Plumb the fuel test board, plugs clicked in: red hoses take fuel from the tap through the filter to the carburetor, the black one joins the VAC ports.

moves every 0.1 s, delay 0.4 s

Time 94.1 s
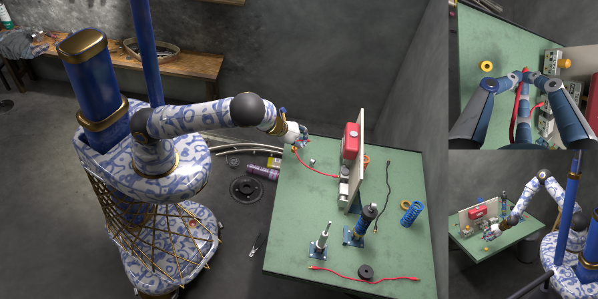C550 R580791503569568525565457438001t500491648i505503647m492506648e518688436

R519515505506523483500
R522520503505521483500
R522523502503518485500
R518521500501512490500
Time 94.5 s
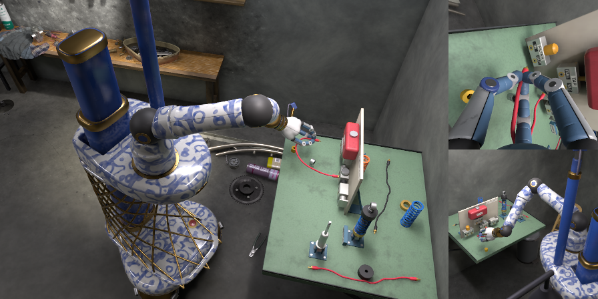C550 R588793505583555499528456414001t500491648i505503647m492506648e525701449

R514516499501505495500
R508509499500501498500
R503503500500500499500
R500500501
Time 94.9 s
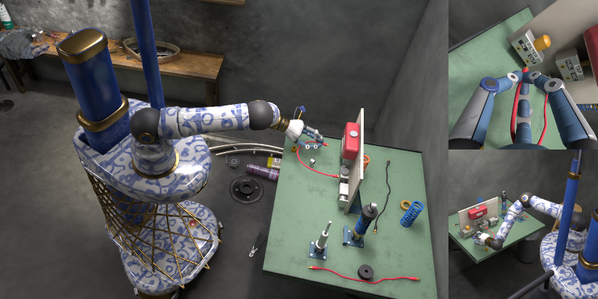C550 R598802505589535472487461409001t500491648i505503647m492506648e527725467

hold
hold
R504501496
R508501492500499499500
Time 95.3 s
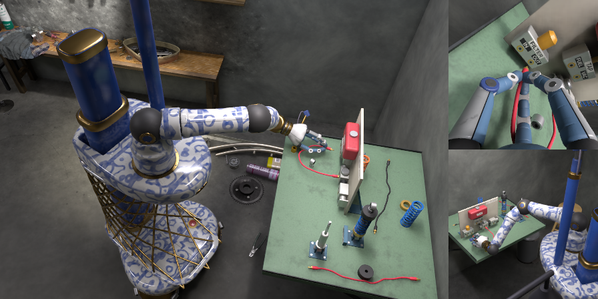C550 R600805504589533469483462409001t500491648i505503647m492506648e527728468

R510502491499498499500
R509502491
R506501494
hold
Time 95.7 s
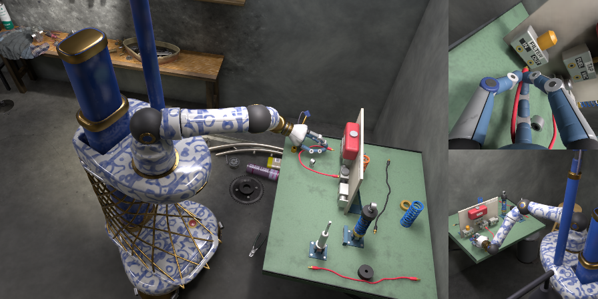C550 R602806503590532470483462409001t500491648i505503647m492506648e527728467

hold
hold
R502499500
R504499500500500499500
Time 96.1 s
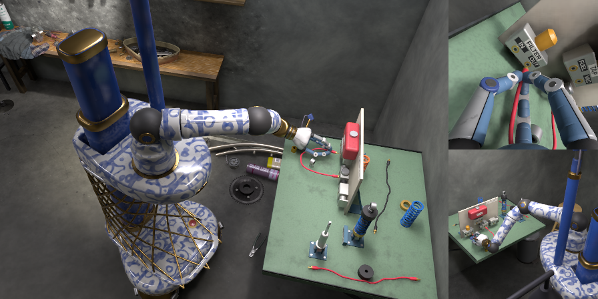C550 R605806500590531471484461409000t500491648i505503647m492506648e527728466

R504499500
R504500499
R503501497e500503494
R503502496e500503494
R503502495
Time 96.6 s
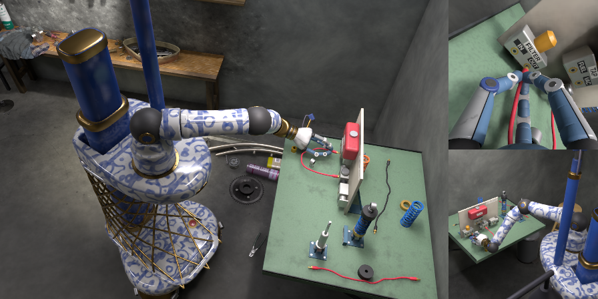C550 R606806500590531471484461409000t500491648i505503647m492506648e527729466

R505501496
R508501495
R510500495
R509500495
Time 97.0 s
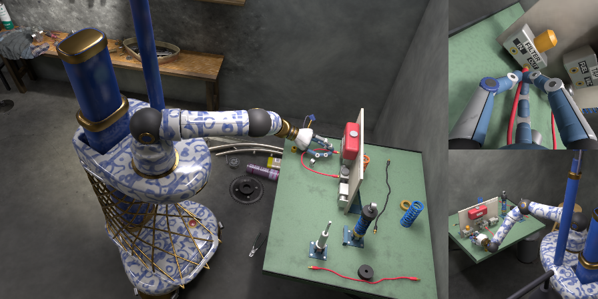C550 R606807499590531471484461409001t500491648i505503647m492506648e527730465

hold
hold
R509499495
R511499493
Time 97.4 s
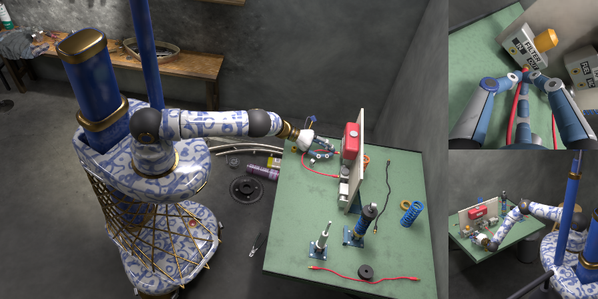C550 R608807498591531471484461409001t500491648i505502647m491505648e527730464

R511500493
hold
hold
R510501494
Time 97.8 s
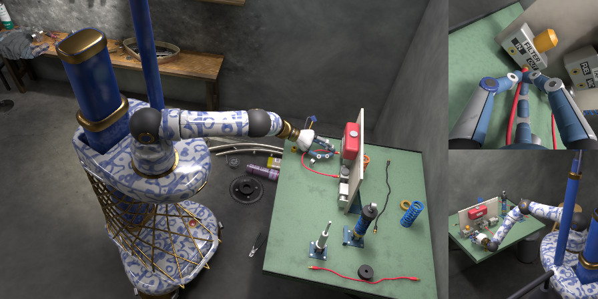C550 R608807498591531471484461409001t500491648i505502647m491505648e527730464

R511501494
R505501497
R498500500
R497500500
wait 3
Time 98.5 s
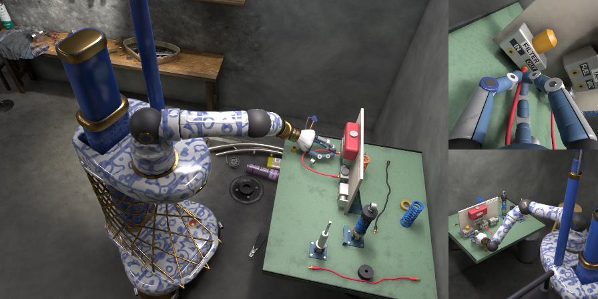C550 R608807498591531471484461409001t500491648i505502647m491505648e527730464

R501500499t500505497i496499497m507496496
Rt500497498i504503499m500501498
Rt500492499i510507500m494504499
Rt500492499i511507501m494504499
Rt500493500m494504499
Rt500497500i504502500m497502500
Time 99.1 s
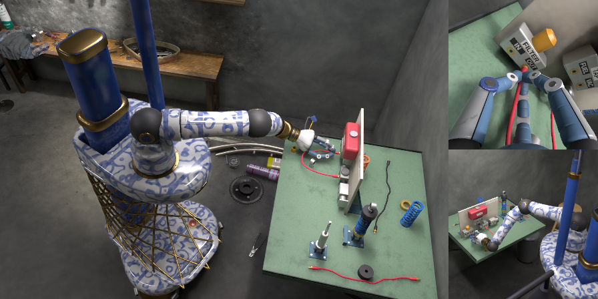C550 R608807498591531471484461409003t500490647i506502646m490505648e527730464

Ri501501500m499500500
R500498500t500498500i502502500m498501500
R497491499500500501500t500496500i504503500m496502500
R493482496499499503500
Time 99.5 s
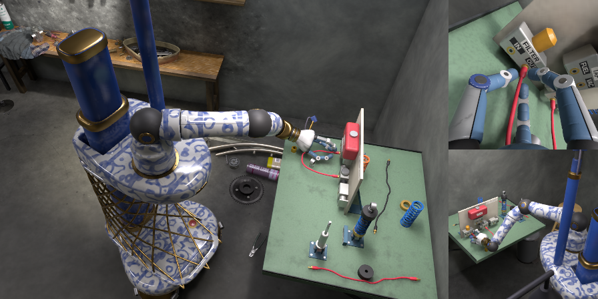C550 R608807498590531471484461409021t500481647i516509647m484509646e527730464

R487473485495497508500
R482469472492495513500
R479472460490493517500
R478479453488491519500e486445453
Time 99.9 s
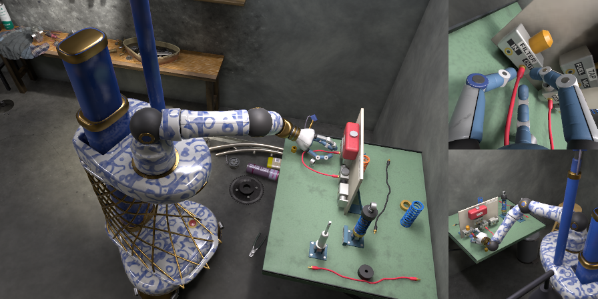C550 R606803497590532471485460409027t500478647i518511647m481511646e528725462

R477484449488490520500e481449455
R478487449489489520500e476451460
R478489449489487519500e471453464
R479491449490485518500e468457469
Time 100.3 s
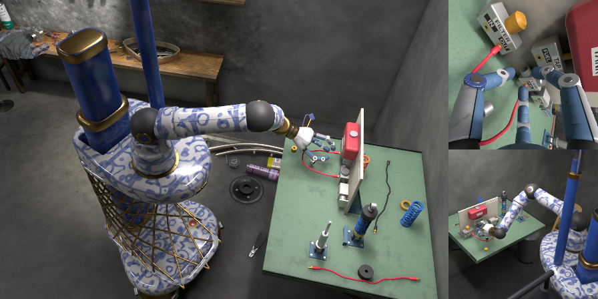C550 R598792483584548476506447415030t500477647i520512647m480512646e525703445

R480492450492483517500e466460472
R481492450493481516500e465463476
R481493450494480514500
R483494452494479512500
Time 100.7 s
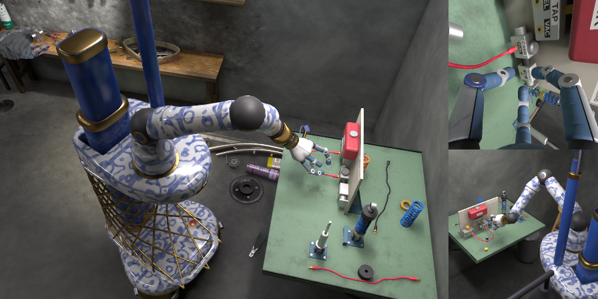C550 R589788464575564481533440427030t500477647i520512647m480512646e517687433

R484495453495477510500
R485495455496476509500
R485496455497475508500
R486496456497474507500
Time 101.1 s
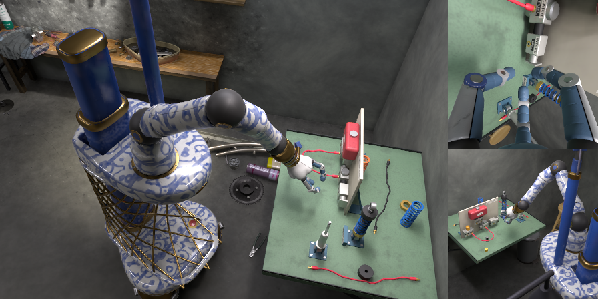C550 R580784442563578496566444450030t500477647i520512647m480512646e499670421

R487498457497473507500
R489500459496473507500
R491502461495472506500e501512486
R492503464495472506500
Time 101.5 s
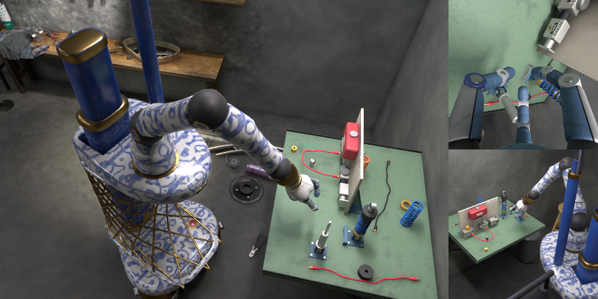C550 R574783423552584513585450482030t500477647i520512647m480512646e490666413

R494505467494471506500
R495507469492471506500
R498508472491471506500
R500509476490471505500
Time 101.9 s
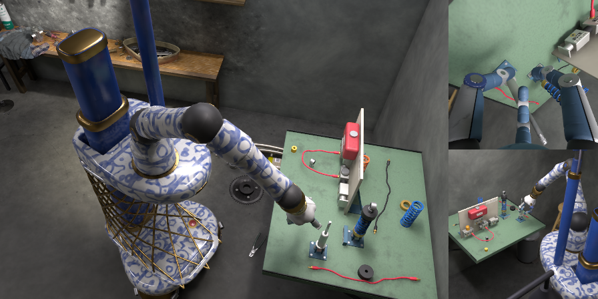C550 R570783408539589525588456517030t500477647i520512647m480512646e488670408

R502512479489471504500
R503513481489471504500
R505515481489470504500
R507517482489471503500
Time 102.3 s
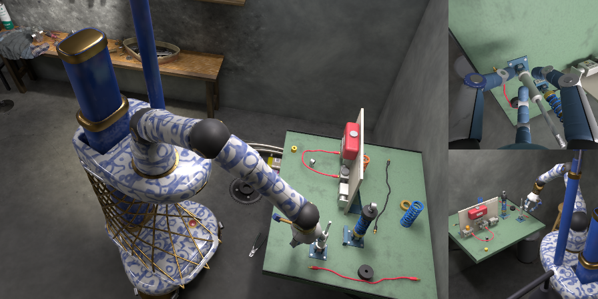C550 R568786396520594527574468558030t500477647i520512647m480512646e493678404

R511522483489473502500
R514525486490476501500
R515523491493484500500
R512517496496492500500
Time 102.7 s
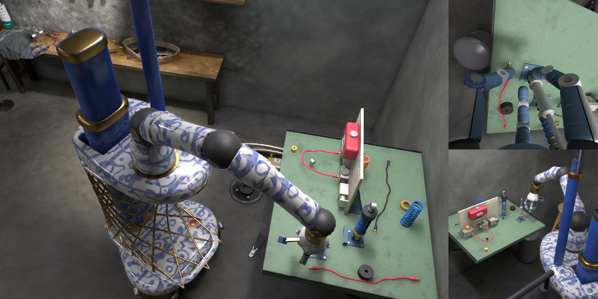C550 R569794386504599515537485591030t500477647i520512647m480512646e502691404

R507509499
hold
hold
hold
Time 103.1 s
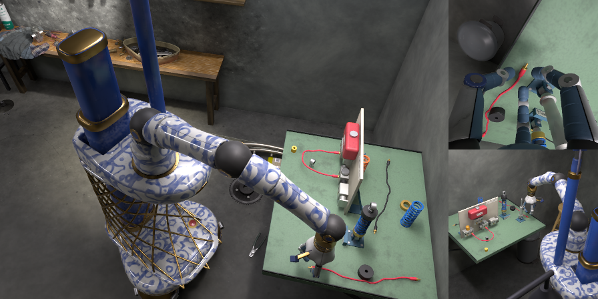C550 R574803381500600506514494599030t500477647i520512647m480512646e507700405

hold
R501502502
R503506504500501500500
R505510506500502500500
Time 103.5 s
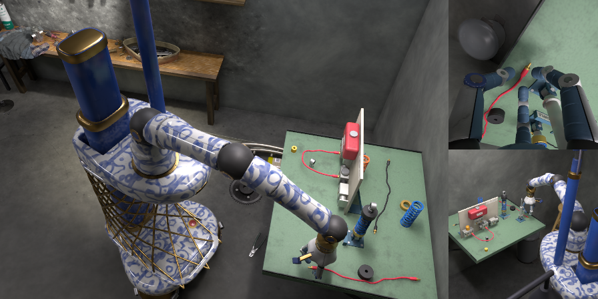C550 R575804381500600505513495599030t500477647i520512647m480512646e509703406

R505514508500503500500
R504516506
R503517503
R501513501
R500509501
